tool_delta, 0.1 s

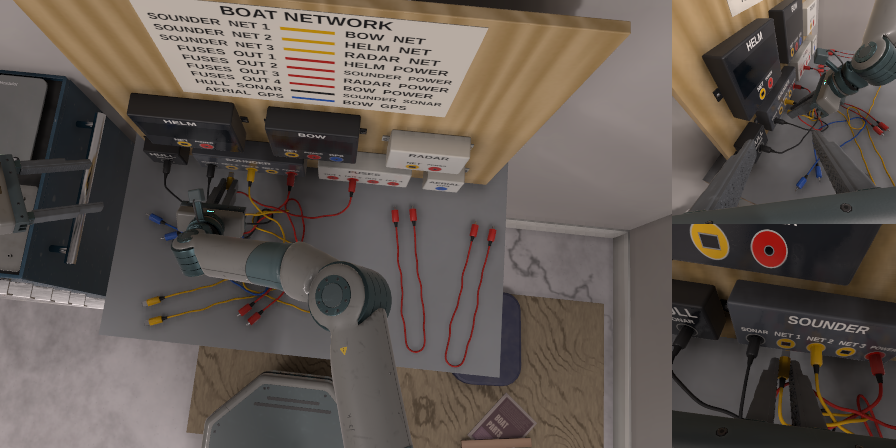R -233 1182 340, 7 72 70, 99 0 -11, 15. L -460 1005 289, 76 59 28, 35 0 -94, 77. Base. Camera 1271, 0 98 21, 100 0 0

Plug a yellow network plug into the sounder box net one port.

R507500505502497500485 L500500500500500500500 B500500500
